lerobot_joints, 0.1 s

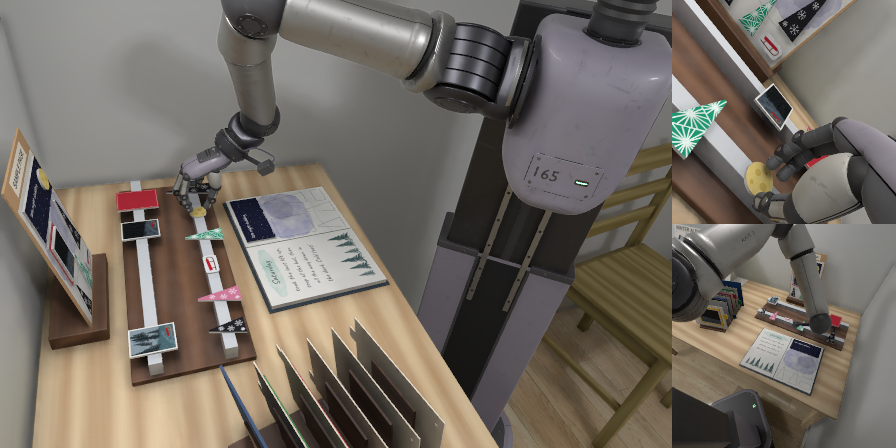R joints 127 59 -70 111 -47 65 34, 103 -565 50, 8 -10 -99, 63 -76 12, 19, tips 12 22 105, 20 54 106, 5 54 105, -8 34 55. Torso joints 835. Base. Camera 764 -127 623, -77 -20 -61, -33 94 11
{"j1.pos": 127.1, "j2.pos": 58.8, "j3.pos": -69.6, "j4.pos": 111.3, "j5.pos": -47.3, "j6.pos": 64.9, "j7.pos": 34.2, "grip.pos": 23, "thumb_x.pos": 11.7, "thumb_y.pos": 22.3, "thumb_z.pos": 104.9, "index_x.pos": 20.0, "index_y.pos": 53.7, "index_z.pos": 105.6, "middle_x.pos": 4.9, "middle_y.pos": 53.9, "middle_z.pos": 104.7, "ring_x.pos": -8.4, "ring_y.pos": 34.1, "ring_z.pos": 54.9, "t1.pos": 835.3, "forward.pos": 0.0, "left.pos": 0.0, "turn_left.pos": 0.0}

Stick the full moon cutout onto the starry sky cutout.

{"j1.pos": 128.4, "j2.pos": 64.7, "j3.pos": -68.9, "j4.pos": 112.2, "j5.pos": -41.6, "j6.pos": 76.1, "j7.pos": 26.0, "grip.pos": 19, "thumb_x.pos": 12.8, "thumb_y.pos": 26.1, "thumb_z.pos": 104.1, "index_x.pos": 19.9, "index_y.pos": 53.8, "index_z.pos": 105.6, "middle_x.pos": 4.9, "middle_y.pos": 53.4, "middle_z.pos": 104.8, "ring_x.pos": -8.4, "ring_y.pos": 34.1, "ring_z.pos": 55.0, "t1.pos": 835.3, "forward.pos": 0.1, "left.pos": 0.0, "turn_left.pos": 0.0}
